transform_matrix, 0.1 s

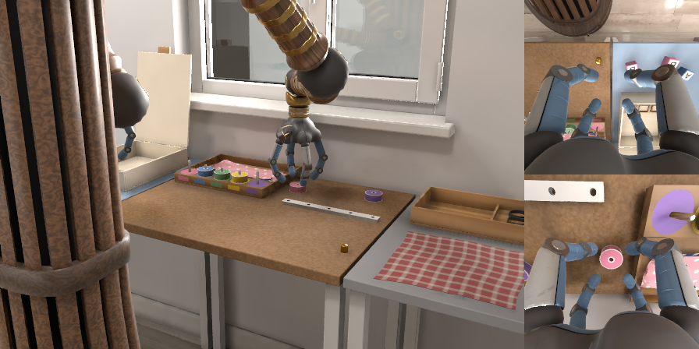R 735 -118 48, 0 0 -100, 70 71 0, 76, tips 0 -48 178, 48 0 179, 0 48 179, -47 0 179. L 359 286 150, 0 0 -100, -71 70 0, 70, tips 0 45 179, 45 0 178, 0 -45 179, -45 0 179. Base. Camera -700 -824 560, 82 48 -30, 50 -87 0
right matrix: -0.710 0.704 0.001 0.735 0.704 0.710 -0.001 -0.118 -0.002 0.000 -1.000 0.048; gripper: 0.076; thumb: 0.000 -0.048 0.178; index: 0.048 0.000 0.179; middle: 0.000 0.048 0.179; ring: -0.047 0.000 0.179
left matrix: -0.705 -0.709 0.000 0.359 -0.709 0.705 0.003 0.286 -0.002 0.002 -1.000 0.150; gripper: 0.070; thumb: 0.000 0.045 0.179; index: 0.045 0.000 0.178; middle: 0.000 -0.045 0.179; ring: -0.045 0.000 0.179
base: 0.000 0.000 0.000

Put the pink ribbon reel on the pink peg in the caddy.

right matrix: -0.710 0.704 0.001 0.735 0.704 0.710 -0.001 -0.118 -0.001 0.000 -1.000 0.043; gripper: 0.071; thumb: 0.000 -0.044 0.178; index: 0.044 0.000 0.179; middle: 0.000 0.043 0.178; ring: -0.043 0.000 0.179
left matrix: -0.705 -0.709 0.000 0.359 -0.709 0.705 0.002 0.286 -0.001 0.001 -1.000 0.149; index: 0.044 0.000 0.178; middle: 0.000 -0.045 0.178
